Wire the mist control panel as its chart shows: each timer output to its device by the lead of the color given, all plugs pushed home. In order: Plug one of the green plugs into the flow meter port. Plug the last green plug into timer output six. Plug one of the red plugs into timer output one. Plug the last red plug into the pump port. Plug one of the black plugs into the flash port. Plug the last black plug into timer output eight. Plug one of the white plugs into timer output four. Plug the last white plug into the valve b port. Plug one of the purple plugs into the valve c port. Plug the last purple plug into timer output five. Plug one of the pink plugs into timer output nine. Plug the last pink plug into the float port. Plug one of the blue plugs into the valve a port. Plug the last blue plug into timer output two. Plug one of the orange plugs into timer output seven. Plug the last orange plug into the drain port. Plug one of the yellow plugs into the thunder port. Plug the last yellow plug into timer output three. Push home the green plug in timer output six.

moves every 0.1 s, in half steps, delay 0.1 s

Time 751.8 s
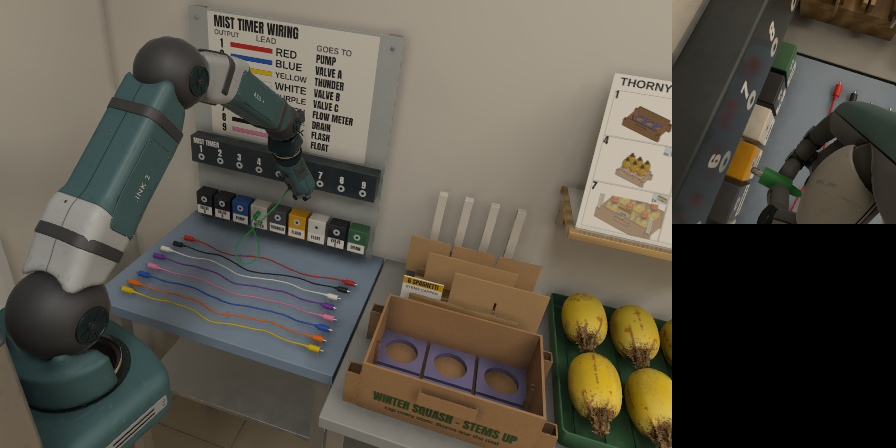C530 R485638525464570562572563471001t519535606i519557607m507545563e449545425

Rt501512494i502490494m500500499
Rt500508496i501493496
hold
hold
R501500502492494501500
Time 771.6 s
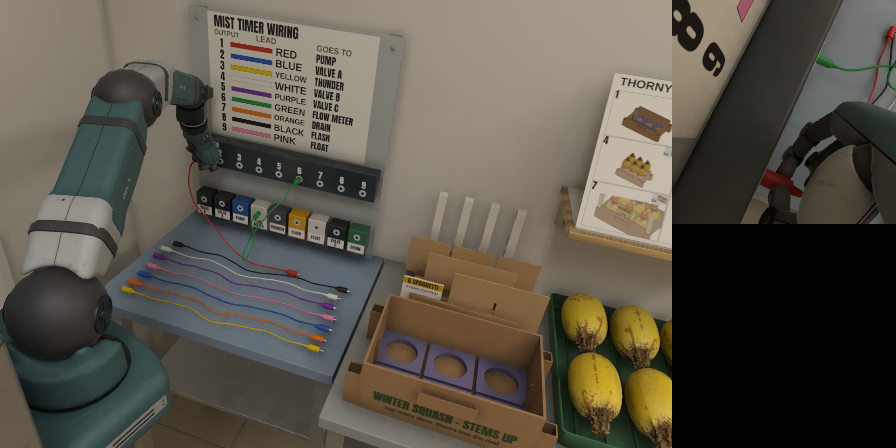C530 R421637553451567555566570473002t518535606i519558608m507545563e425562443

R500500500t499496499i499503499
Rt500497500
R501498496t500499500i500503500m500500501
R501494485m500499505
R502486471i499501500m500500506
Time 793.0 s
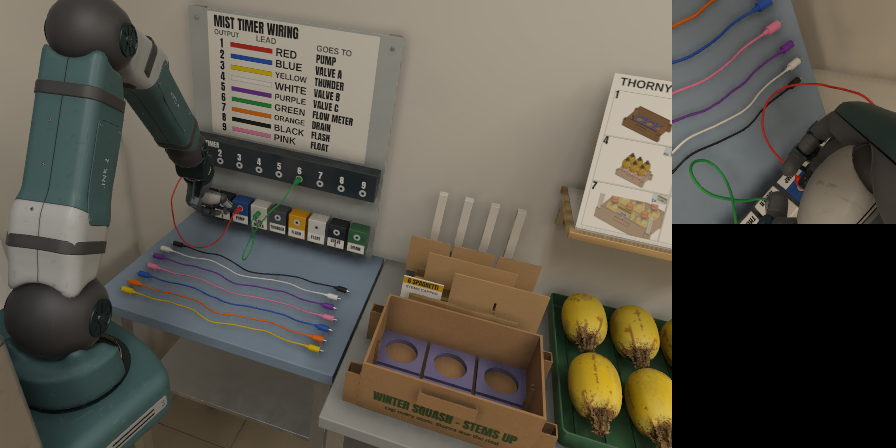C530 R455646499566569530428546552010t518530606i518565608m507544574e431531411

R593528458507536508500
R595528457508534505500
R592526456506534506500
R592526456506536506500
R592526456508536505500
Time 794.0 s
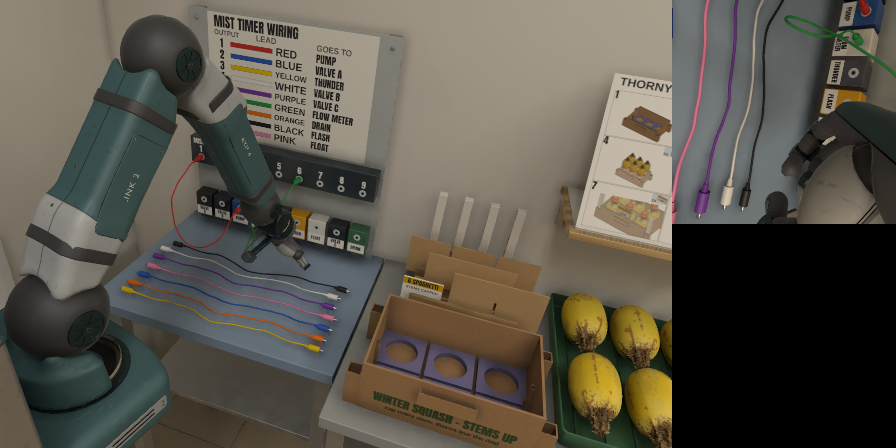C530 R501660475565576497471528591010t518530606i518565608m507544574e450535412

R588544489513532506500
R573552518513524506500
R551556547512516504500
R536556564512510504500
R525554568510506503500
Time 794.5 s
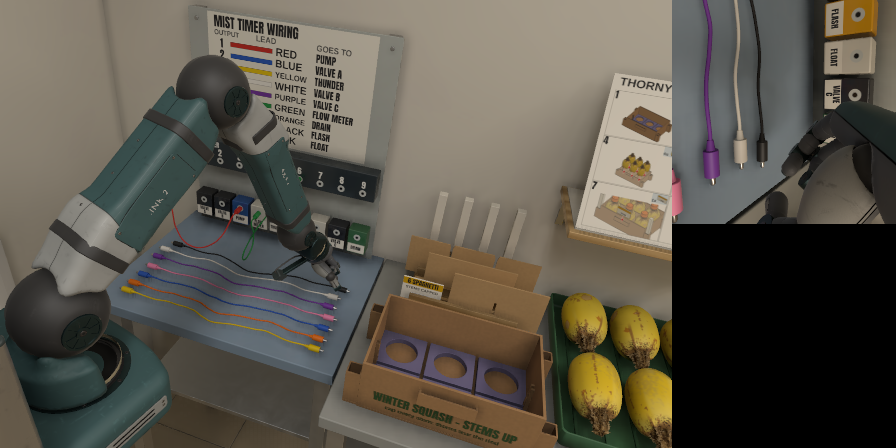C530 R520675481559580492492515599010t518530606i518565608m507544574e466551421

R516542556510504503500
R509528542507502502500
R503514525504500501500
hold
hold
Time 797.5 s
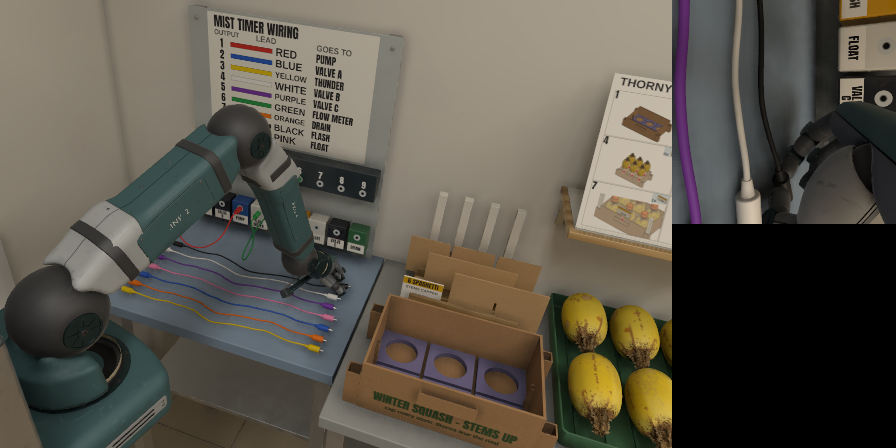C530 R524689495564577504494500600002t518534606i520558607m507544571e470568431

Rm500500497
Rt502518490i503484491m500500497
Rm500500497
hold
R499492492499500498500i503483490m500500497
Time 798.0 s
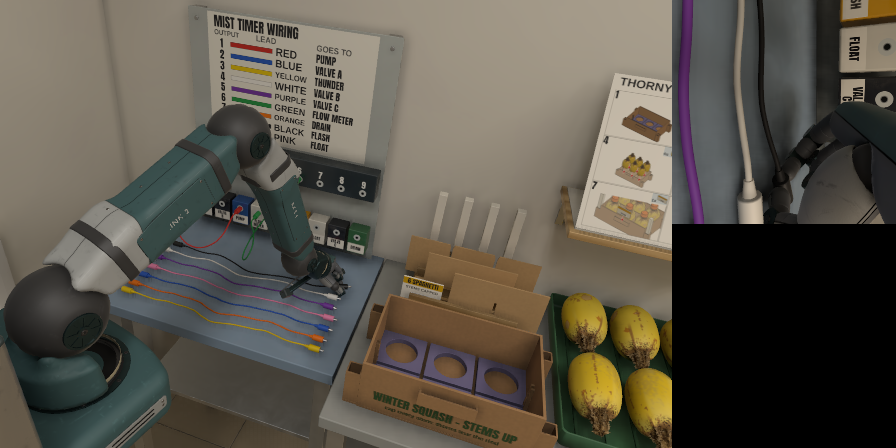C530 R523689495564577504493500600002t517534606i519558607m507544566e470568431

R494478479497498497500
R489458464492496496500t503515491i503486492m500501498
R484444450490496495500t502511494i501490494m500501498
R481436441490494495500t502510494i502491495
R480432439489494493500t501512493i502489494
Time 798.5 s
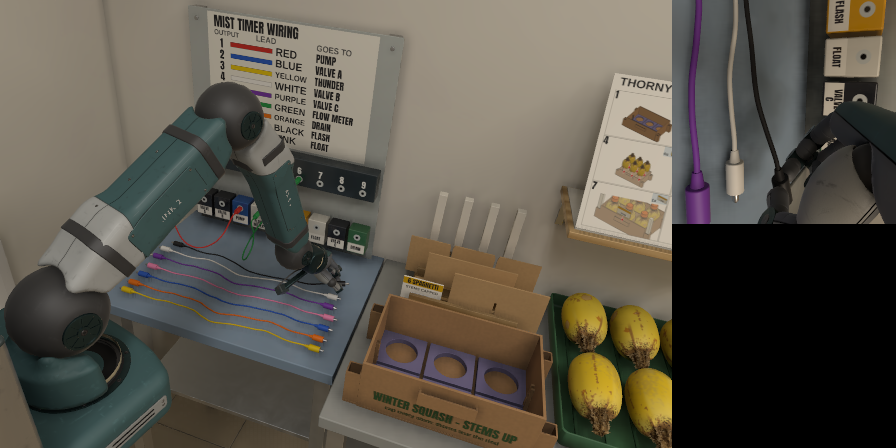C530 R520679486566575502490506599003t518534607i518558608m507545563e468558426

R480430439487492494500t501514492i502488493
R479430442485492495500t502516491i503486492
R471442462483486494500t502518489i504485490
R462456484482478492500i504484490
R459468504479474490500
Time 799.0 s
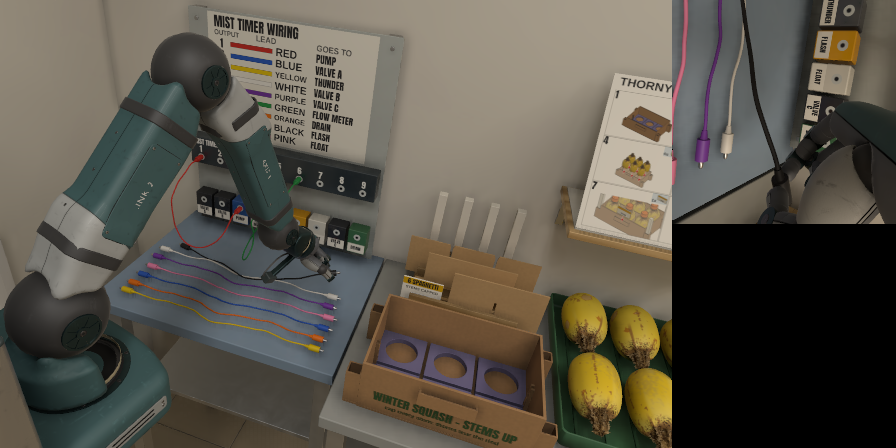C530 R512660473572569501478521595003t518534607i518558608m507545562e457538412

R459478517479472490500
R459482521482470492500t501516491i503486492
R457484522482470492500t501512493i502490494
R457484522484470491500t500509495i501493496
R457484522484470491500
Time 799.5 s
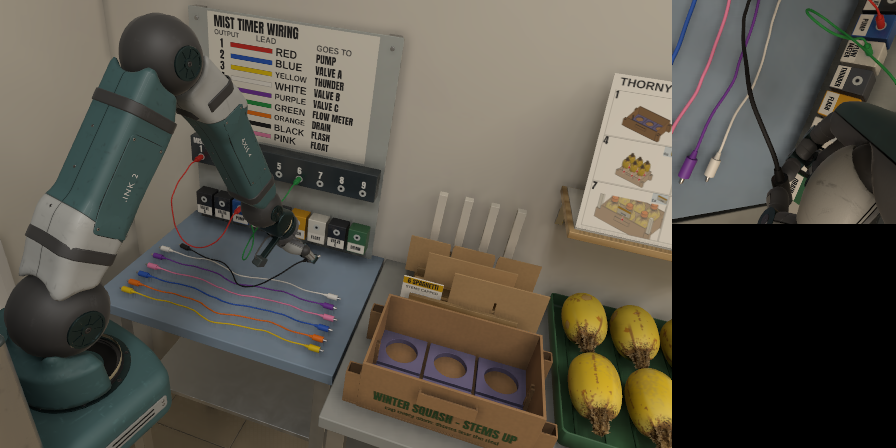C530 R500655478577563510456540581003t518534607i518558608m507545562e449534410

R457484522484470491500
R458482524484470491500t501509495i502492496
R458484524484470491500
R457484522486470490500
R457482522486470490500
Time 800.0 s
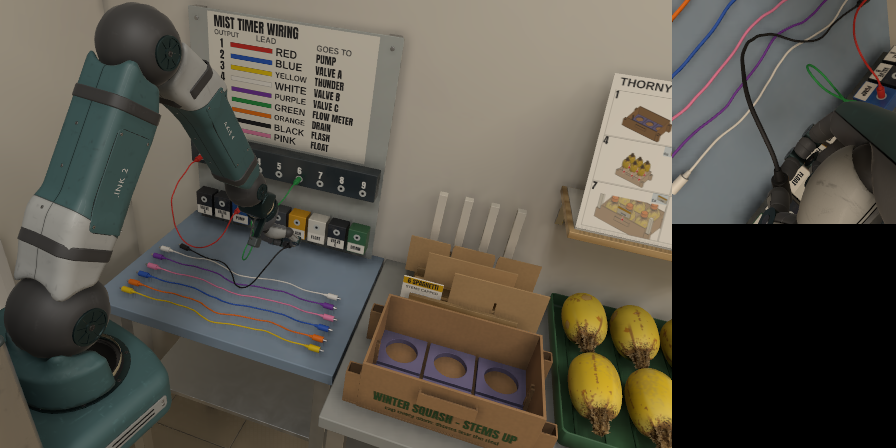C530 R489650485577559524440555558003t518534606i519558608m507545562e443532409

R458484524486470490500
R462490531486470490500
R467498538486470490500t502511494i501490494
R479516554488474491500t502513493i501488493
R495536568491478493500t502515492i502487492
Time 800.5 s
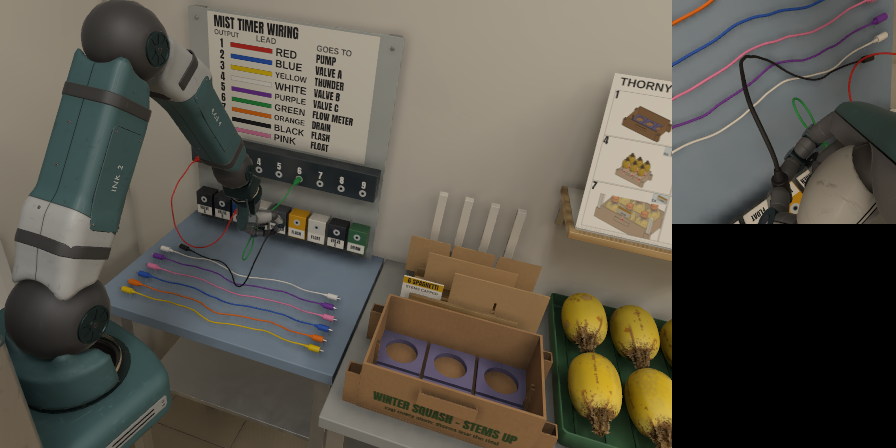C530 R480649495574556538433567532003t518534606i518558608m507545562e440533413

R510548573494484496500t502517490i503485491
R516554573495490498500t502518489i504484490
R520556572497494497500
R522556571499494498500
R520548567499494498500
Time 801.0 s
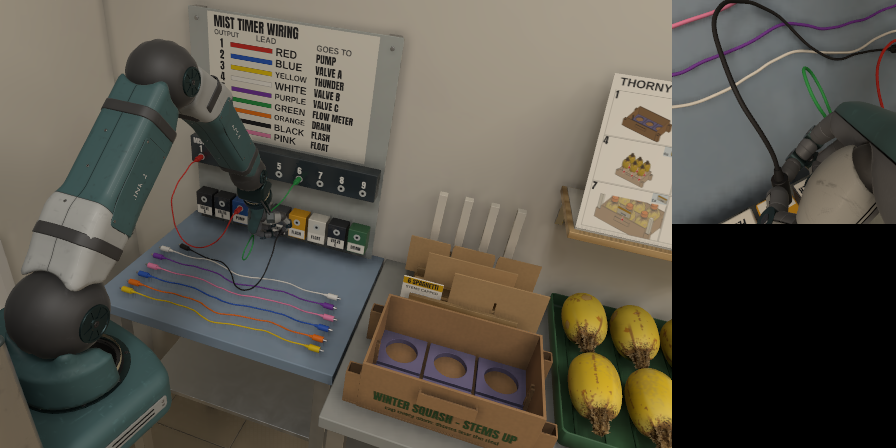C530 R484662513572556542432570522003t519534607i518558608m507545562e445546428

R518538562499496498500t502519489i504482489
R516522550499498498500
R511510536
R506502521t501517490i503485491
Rt500513493i502488494m500501499
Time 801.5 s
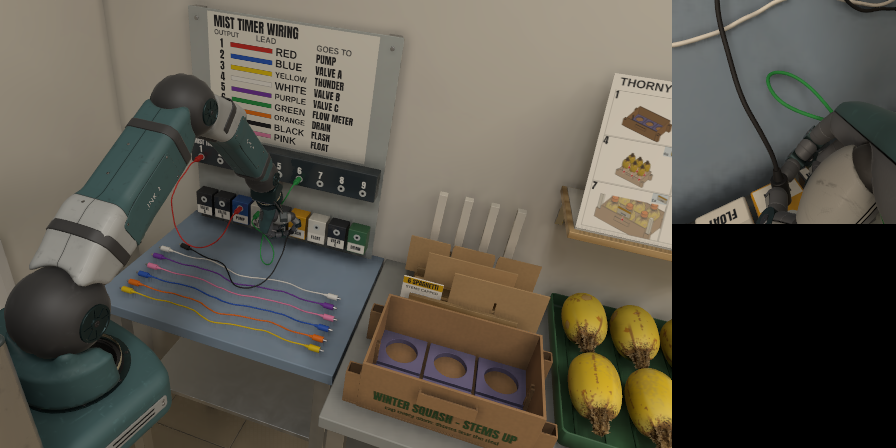C530 R489670527571556543432571519003t519533607i518557608m507545562e448560438

Rt500510495i502491495
hold
R502500499500500500500m500500501
hold
hold
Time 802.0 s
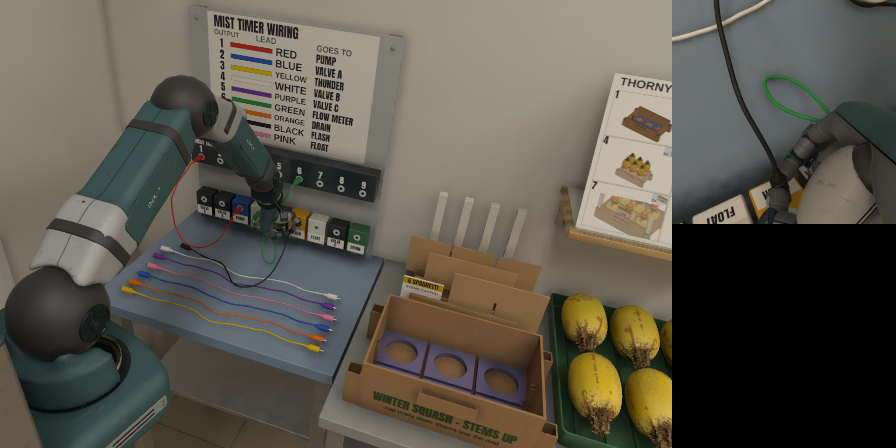C530 R489670527571555543433571519003t518534607i520557608m507546562e448561439

R501498504
R502496510498502501500
R500496513
R502498510498500501500
R503500509
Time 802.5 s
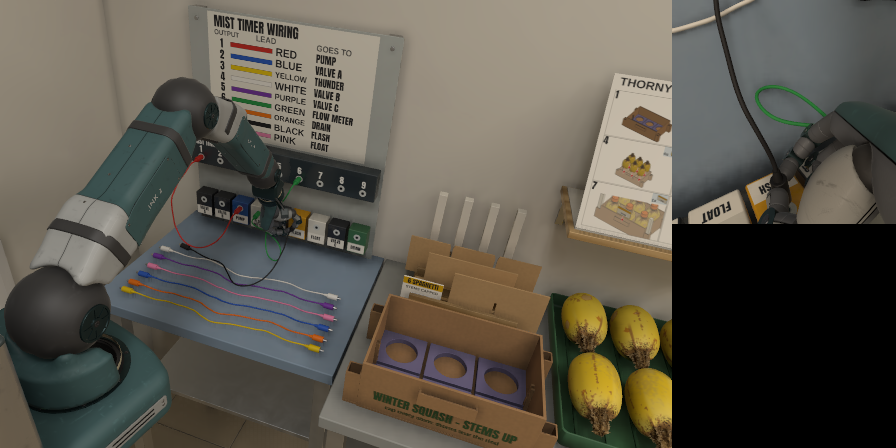C530 R489669529571557542432571519003t518534607i520557608m507546562e448562440

R503500509
R503498508
R502498506
R504500505t501512494i501489494
R504500505t501514493i501487493
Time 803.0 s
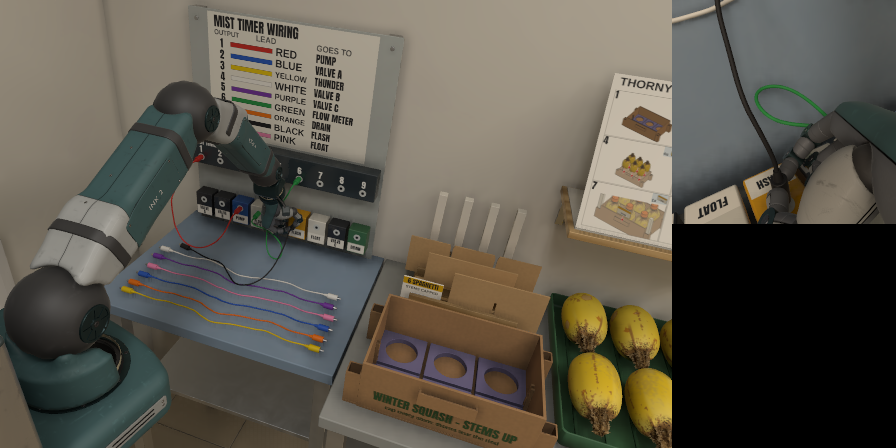C530 R489669531571557542432571518003t518534607i520557608m507546562e448563440

Rt502516491i502486491
Rt501517490i501484490
Rt502520488i502483488
Ri503482488
hold
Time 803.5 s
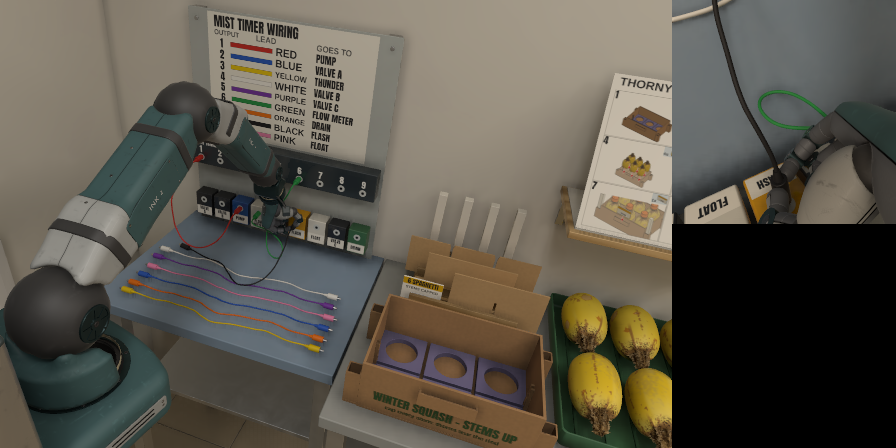C530 R489669531571557542432571518003t518534607i519557608m507546562e449564440

R504498505
R505498507
R506498511
R507498514
R508496516
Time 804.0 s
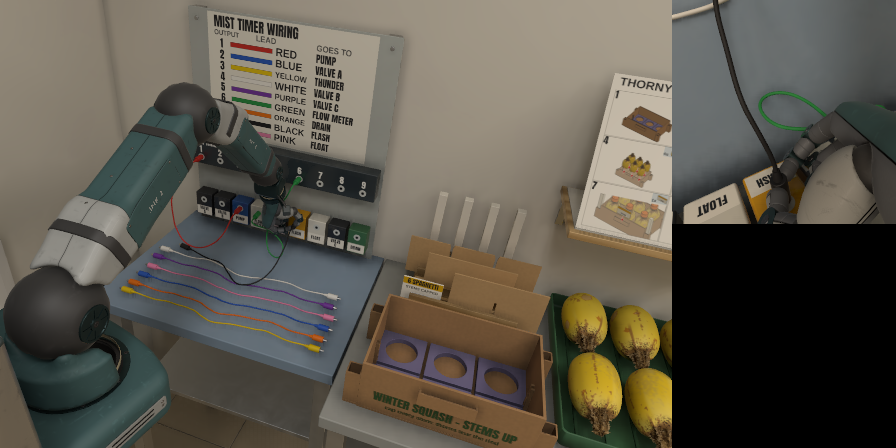C530 R490669532571557542432571518003t518534607i519557608m507546562e449565441

R509496520
R509498518
hold
R508498510
hold
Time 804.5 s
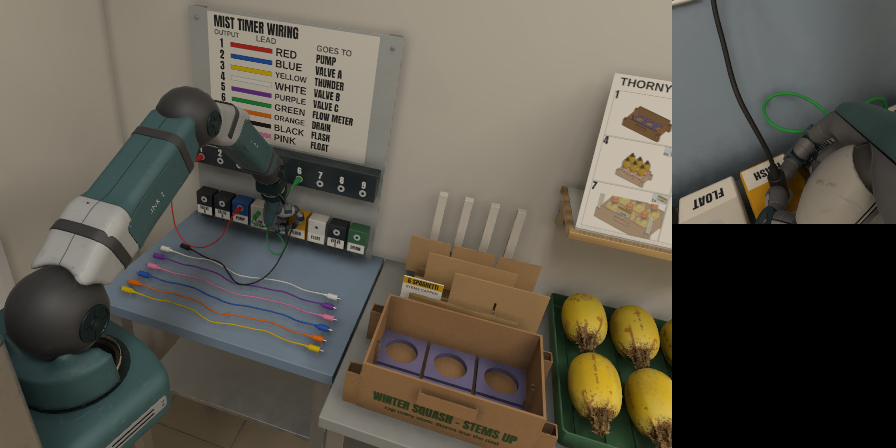C530 R490669534570557542432571518003t519534607i519557608m507546562e449566441

hold
R505498502
R503498497m500499500
Rt500515492i502487491m500499503
Rt499505496i500497496m500499506
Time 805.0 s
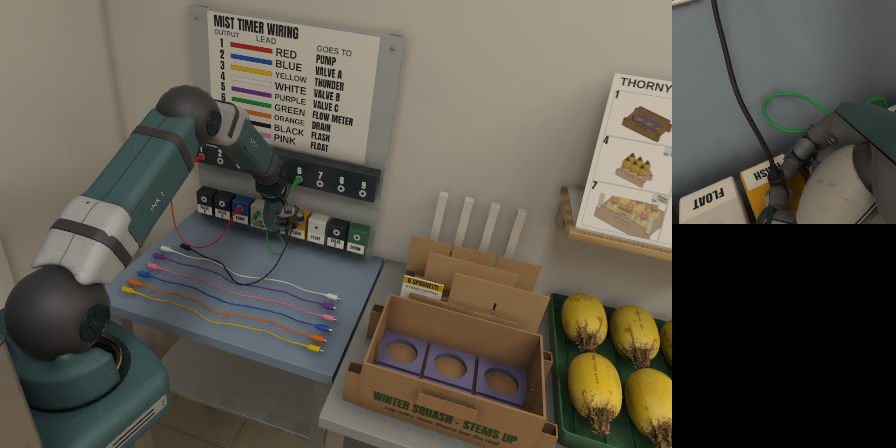C530 R490669533571557543432571518002t519534607i519558609m507545563e449565441

Rt499498500i499504499m500498508
R502498499t499496500i499505499m500499508
Rm499499506
Rm499500505
Rm499501504
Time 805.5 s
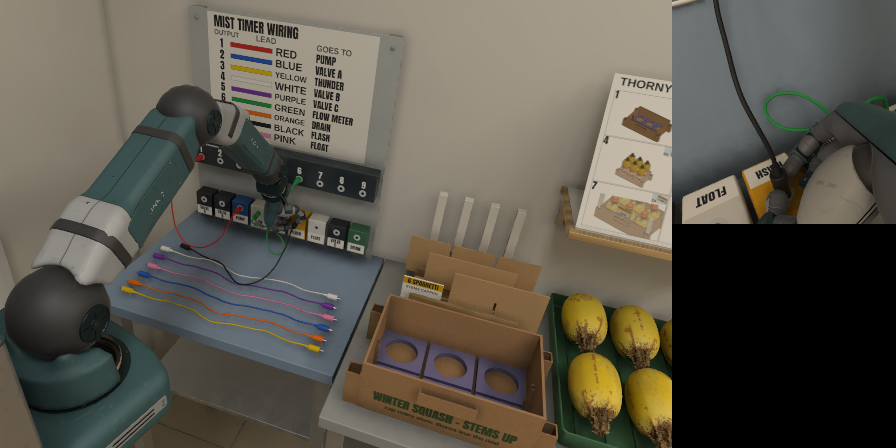C530 R491669533571557542432571519007t518531607i518563608m506543574e449565441

R499500496
R491496486i500499500
R482488475m500501501
R478476463501502502500m500501500
R475464454501504502500m500500499
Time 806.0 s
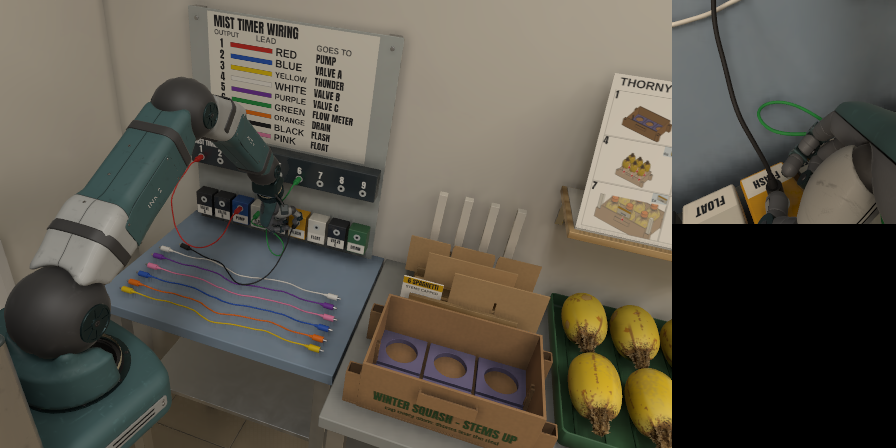C530 R487666528570557542432570519008t517530607i518564608m506544576e447559438

R474450439503508503500t500501500m500500498
R473440427502510506500
R474436422503512508500
R474438422503514508500t500498500i500501500
R472440423503516508500t500498500
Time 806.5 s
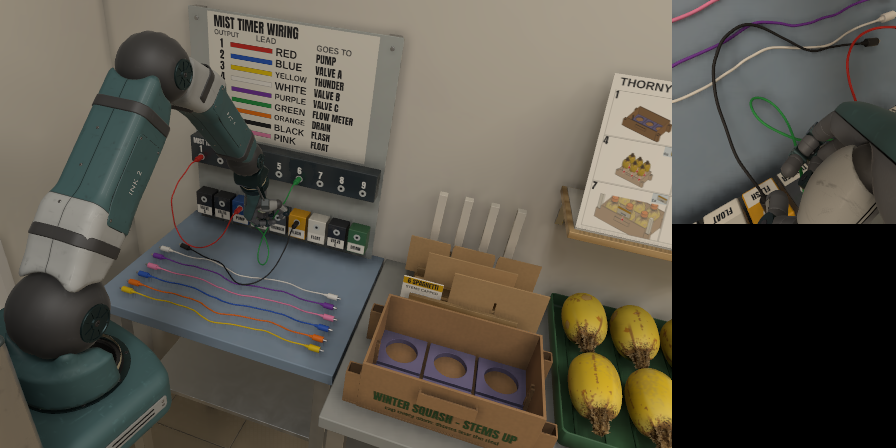C530 R479650509572559538431566528008t517531607i518563608m506544574e441539422

R469442426503518509500
R465460445505522515500
R461484468509528518500
R459502492509530520500
R458512502508528521500
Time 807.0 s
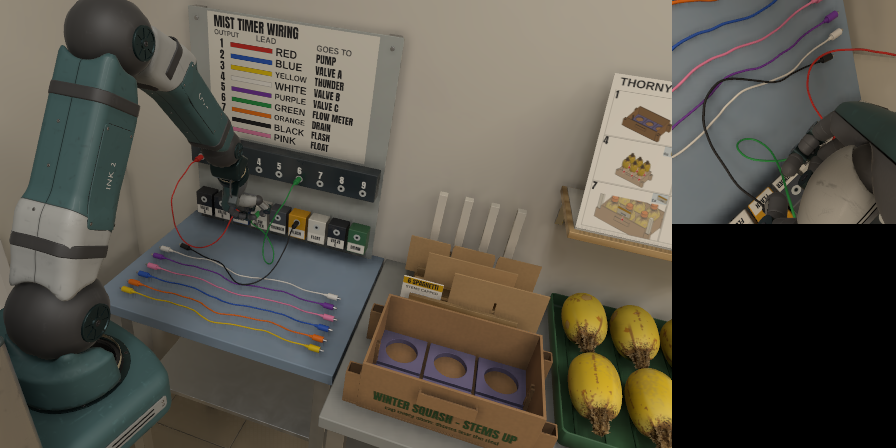C530 R469642496570566526431554548010t517529607i518564608m506544574e436530409

R460516506509528520500
R460516506509528520500
R457514505508528523500
R457514505508528523500
R460514506510528522500
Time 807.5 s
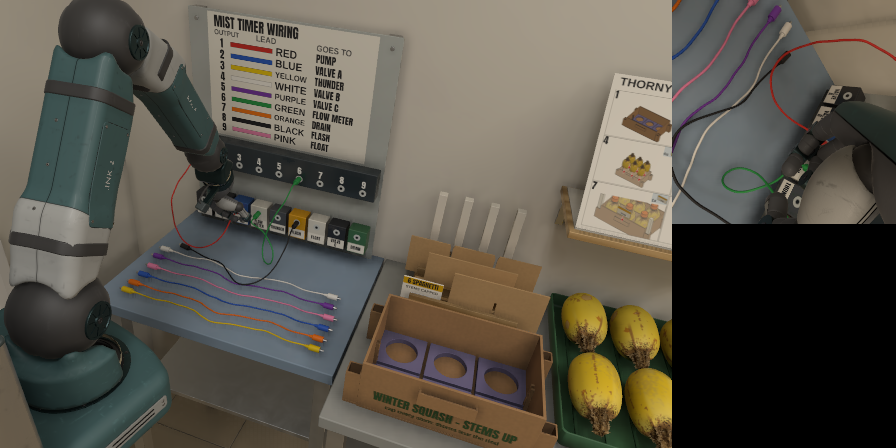C530 R458647497561578514438536570010t517529607i518564608m506544574e433531411

R460516506510526522500
R460516506508526523500
R459516504508526523500
R461514504508526523500
R461514504508526523500
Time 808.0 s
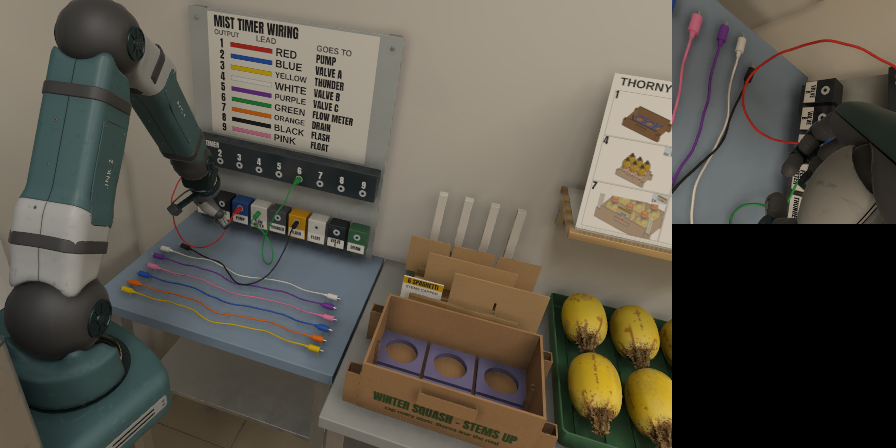C530 R447652498546588507453517587010t517529607i518564608m506544574e431532413

R462514505506526523500
R462514505506526523500
R461516504506526523500
R463516503507526525500
R463516503507526525500
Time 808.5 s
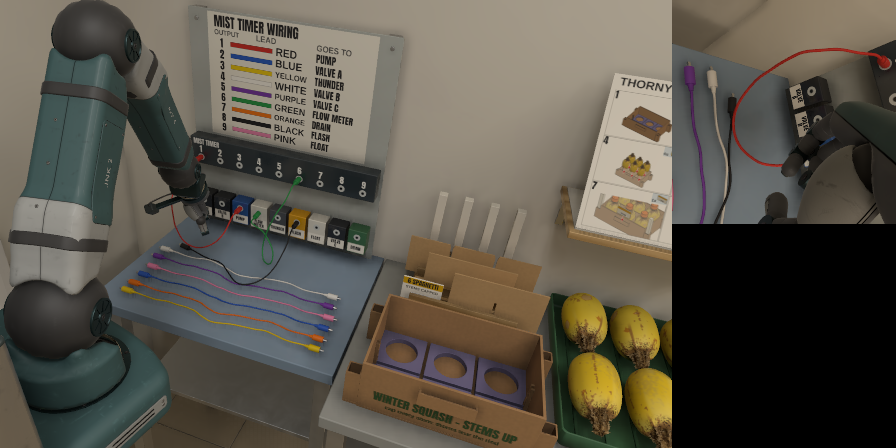C530 R437656499529596504472505596010t517529607i518564608m506544574e429533416

R461516504507526525500
R463516503507524525500
R463516503505524526500
R463516503505524526500
R463516503505524526500
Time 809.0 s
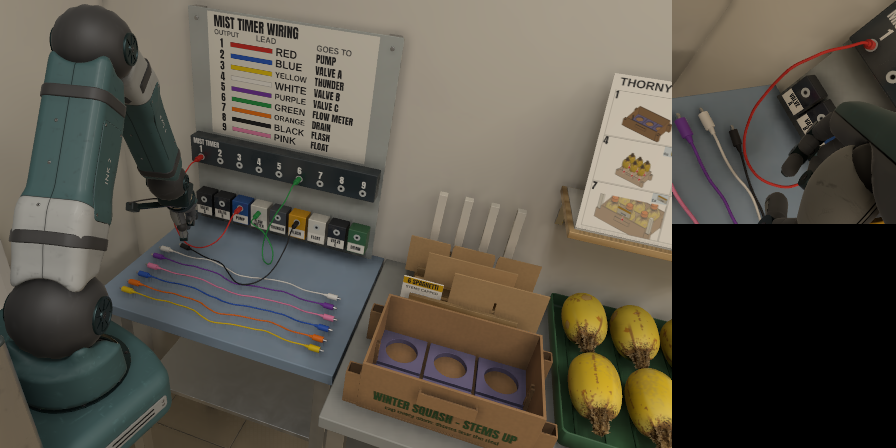C530 R425661500504600506499494600010t517529607i518564608m506544574e426536420

R463516503505524526500
R463516503505524526500
R465516502503524526500
R465518502503524526500
R471526513503524526500
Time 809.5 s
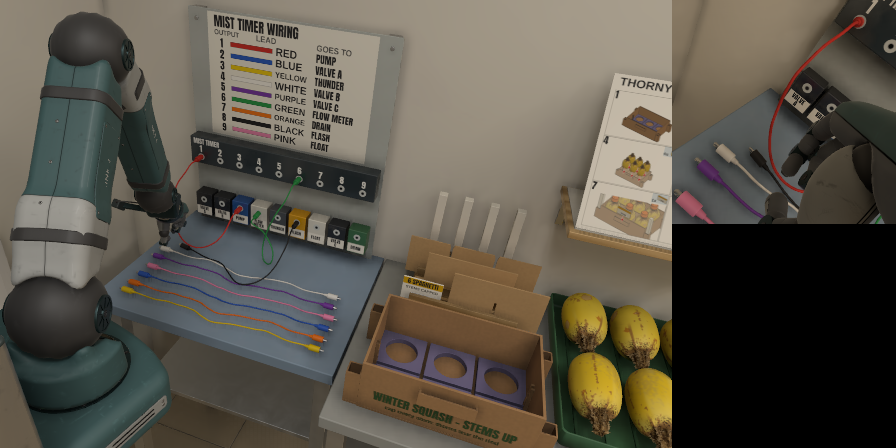C530 R416665501483598510521493598010t517529607i518564608m506544574e424539423

R482534526503524525500
R497544546504524522500
R511552560503524520500
R520554565504522516500
R523552564503518514500
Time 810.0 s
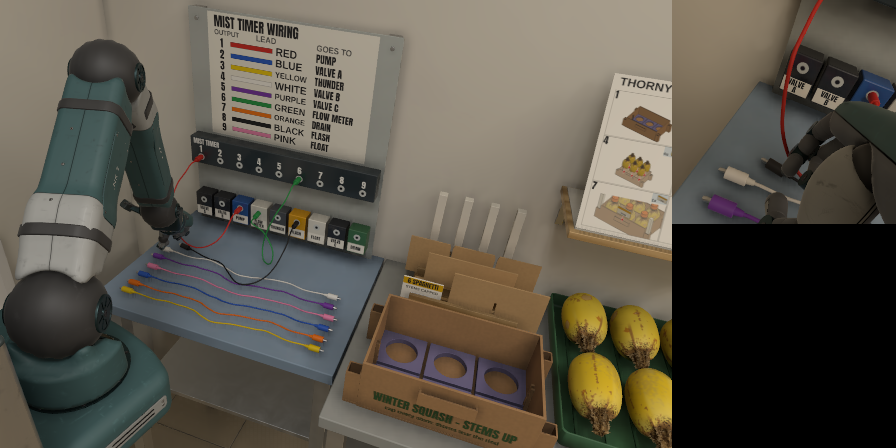C530 R413676512465592519544498590010t517529607i518564608m506544574e423549434

R522540549503514509500
R517526530502510506500
R509510514
R504502505
hold
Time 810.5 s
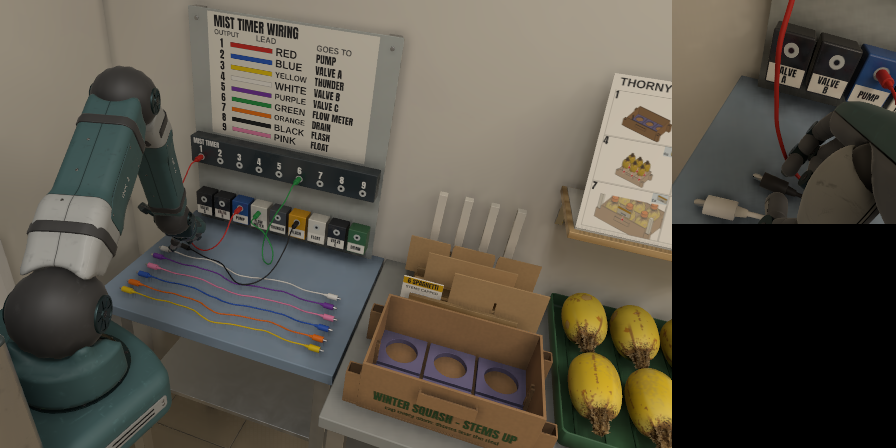C530 R417684522461589523552500585010t517529607i518564608m506544574e425560442

hold
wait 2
R505506507
R507514512500502500500
R505520513
R504522511
